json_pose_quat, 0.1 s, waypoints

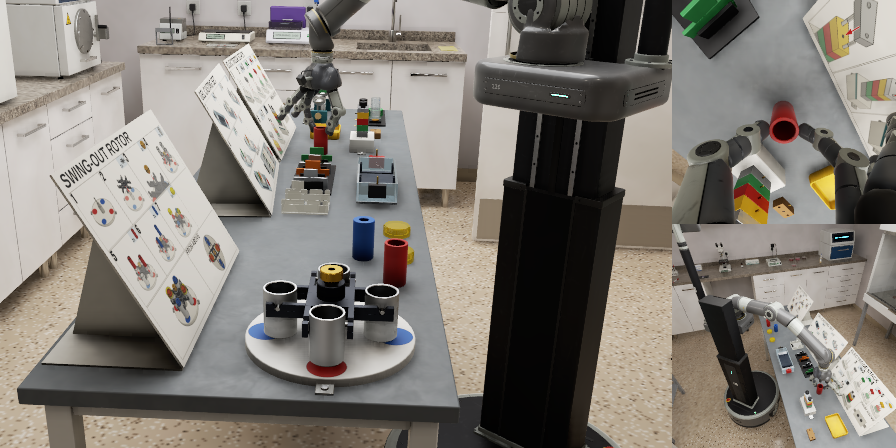R -111 -730 81, 0 0 -100, 6 -100 0, 35, tips 0 -31 176, 30 124 157, 0 28 178, -30 124 157. Base. Camera 1376 660 519, -70 -63 -34, -67 74 2
{"arm": {"position": [-0.111, -0.730, 0.081], "rotation": [0.001, 1.000, 0.030, -0.001], "gripper": 0.035, "thumb": [0.000, -0.031, 0.176], "index": [0.030, 0.124, 0.157], "middle": [0.000, 0.028, 0.178], "ring": [-0.030, 0.124, 0.157]}, "base": [0.000, 0.000, 0.000]}

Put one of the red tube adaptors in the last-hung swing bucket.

{"arm": {"rotation": [0.000, 0.999, 0.033, 0.000], "gripper": 0.017, "thumb": [0.000, -0.008, 0.167], "index": [0.030, 0.119, 0.162], "middle": [0.000, -0.007, 0.162], "ring": [-0.030, 0.117, 0.163]}, "base": [0.001, 0.000, 0.000]}
